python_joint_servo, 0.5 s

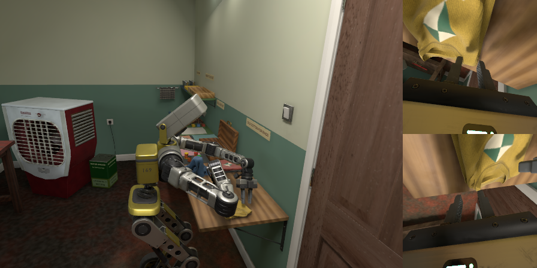R joints 76 52 -81 142 -112 108 -18, 318 -203 841, 24 -22 -95, 95 27 18, 32. L joints 76 -4 -80 62 -92 74 -17, 458 -154 809, -10 -40 -91, 97 15 -17, 31. Torso joints 304. Base. Camera -30 -1246 1570, 19 93 -31, 98 -19 3
right.servo_j([1.325, 0.909, -1.408, 2.480, -1.946, 1.879, -0.321])
right.gripper.move(0.032)
left.servo_j([1.327, -0.073, -1.392, 1.084, -1.602, 1.299, -0.291])
left.gripper.move(0.031)
torso.move(0.304)
base.move(0.000, 0.000, 0.000)

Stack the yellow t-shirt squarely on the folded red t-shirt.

right.servo_j([1.409, 0.696, -1.668, 2.385, -2.038, 1.887, -0.164])
left.servo_j([1.315, -0.091, -1.399, 1.057, -1.609, 1.285, -0.302])
